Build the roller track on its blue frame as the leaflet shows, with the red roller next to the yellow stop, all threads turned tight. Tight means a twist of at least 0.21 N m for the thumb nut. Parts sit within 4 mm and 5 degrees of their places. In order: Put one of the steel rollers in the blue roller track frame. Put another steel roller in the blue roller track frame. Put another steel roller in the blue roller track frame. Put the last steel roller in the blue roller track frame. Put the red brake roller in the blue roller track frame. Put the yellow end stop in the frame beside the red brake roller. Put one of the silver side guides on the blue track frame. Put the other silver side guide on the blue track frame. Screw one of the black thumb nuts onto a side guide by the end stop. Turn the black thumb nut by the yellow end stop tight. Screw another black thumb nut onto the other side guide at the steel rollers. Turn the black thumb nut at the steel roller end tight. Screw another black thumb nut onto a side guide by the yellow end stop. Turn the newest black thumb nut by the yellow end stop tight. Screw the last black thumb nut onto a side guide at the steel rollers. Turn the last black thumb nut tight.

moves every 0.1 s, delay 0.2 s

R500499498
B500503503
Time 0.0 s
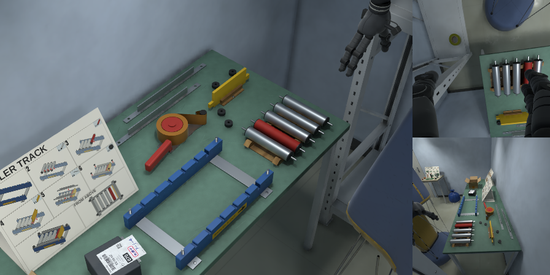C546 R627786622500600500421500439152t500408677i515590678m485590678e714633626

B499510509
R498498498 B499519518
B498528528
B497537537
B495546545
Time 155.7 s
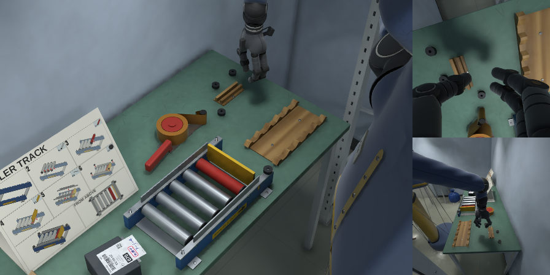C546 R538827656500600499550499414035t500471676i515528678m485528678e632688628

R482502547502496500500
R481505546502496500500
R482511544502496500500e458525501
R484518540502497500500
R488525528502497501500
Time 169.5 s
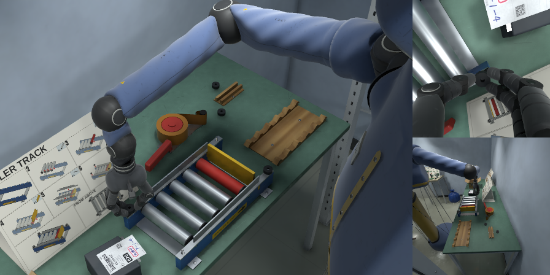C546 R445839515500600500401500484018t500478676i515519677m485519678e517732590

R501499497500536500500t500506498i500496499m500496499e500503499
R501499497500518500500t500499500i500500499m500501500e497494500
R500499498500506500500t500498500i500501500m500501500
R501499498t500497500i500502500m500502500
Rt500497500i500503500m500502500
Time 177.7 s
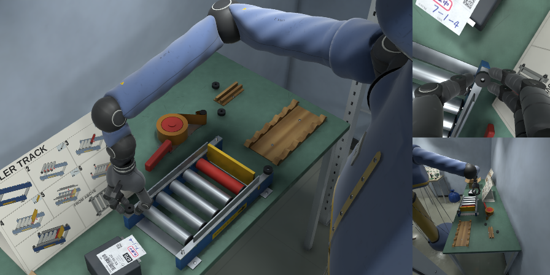C546 R445839514500600500407500538025t500476676i515523678m485523678e516731590

R501497500500452500500
R500496500500451500500
R501497500500451500500m500501500
R500497500500452500500t500499500i500501500e496489501
R500498500501451499500
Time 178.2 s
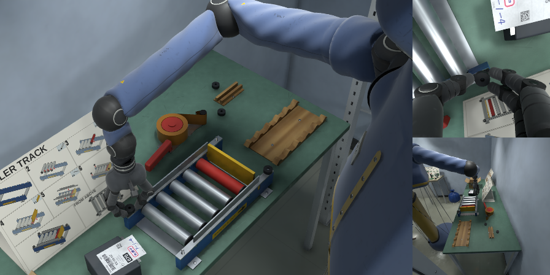C546 R445838515500600500409500458025t500475676i515523678m485523678e515727591

R500498499501451499500m500501500
R499498499500451500500t500499500i500501500
R500498499500451500500e497490500
R501499499500452500500
R500498498500452500500m500501500
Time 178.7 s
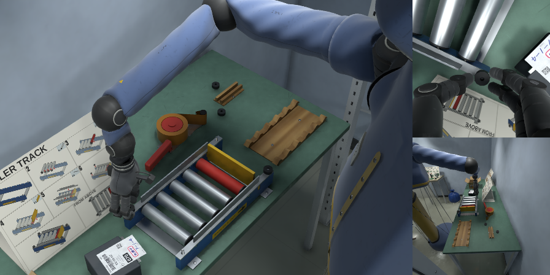C546 R445838515500600500477500403027t500474676i515524678m485524678e513721591

R500499499500452499500e495490498
R500498499500451499500
R499498498500451500500
R501499497500451500500e495489498
R500498498500450500500
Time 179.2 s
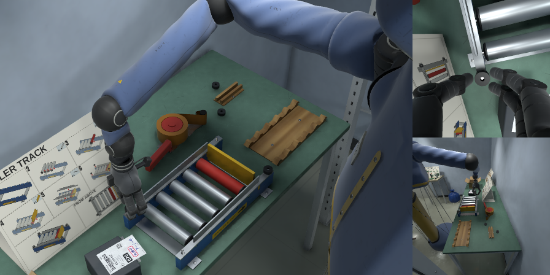C546 R444838515500600500561500421028t500474676i515525678m485525678e511715590

R500498498500449500500
R501498498500449500500e495487498
R501498498500450500500
R502498498500449500500
R501499498500449500500
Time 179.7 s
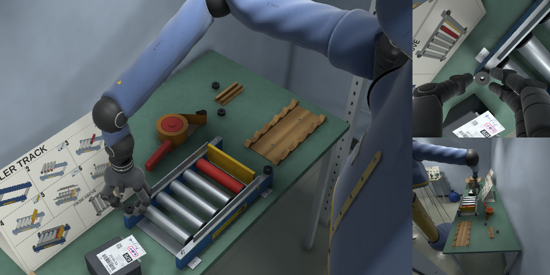C546 R444838514500600500600500502028t500474676i515525678m485525678e508709589

R501499499500449500500e494486496
R501499499500450499500
R502499498501450499500
R502500498500449500500
R503500499500449500500
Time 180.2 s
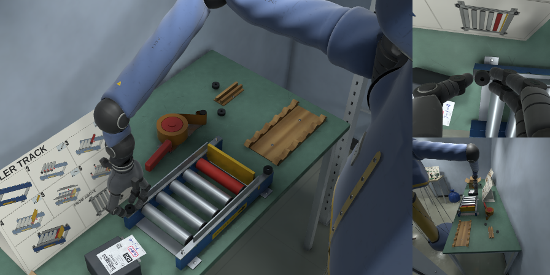C546 R444838514500600500557500582028t500474676i515525678m485525678e505701587

R502500500500450500500i500499501m500500501e495485496
R502500500500463500500t500509500i500491500m500491500
R501499499500482500500t500502500i500499500m500499500
R501498499500494500500t500500501i500499500m500499500
Rt500501500i500498500m500499500
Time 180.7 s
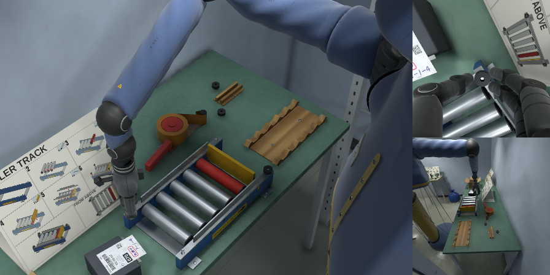C546 R445839514499600500475499597025t500476676i515523678m485523678e502694585

Rt500508498i500493498m500494499
Rt500513496i500489497m500490497
R501498498500501500500t500515494i500487495m500489496
R500498498500515500500
R500498498500535500500i500487496m500490497
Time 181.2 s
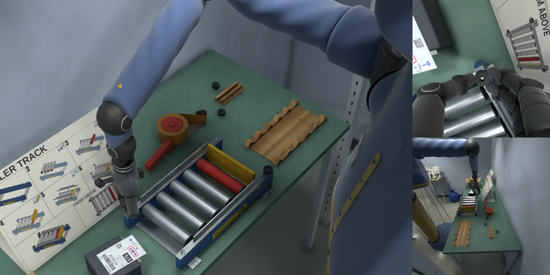C546 R445839514499600500470500595020t500478677i515521678m485519678e502694585

R500498499500547500500t500514495
R499498499500551500500
R500498499500551501500e505514504
R500499499500551501500
R500498500500551501500
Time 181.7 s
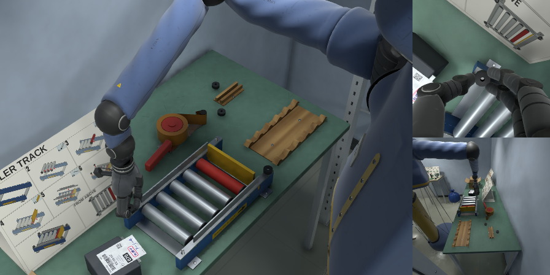C546 R445839514500600500530500595018t500479676i515520678m485519678e504700587

R500498500500551500500
R500498500500550500500
R500499500500550501500e505514502
R500499500500551501500
R501498500500551501500
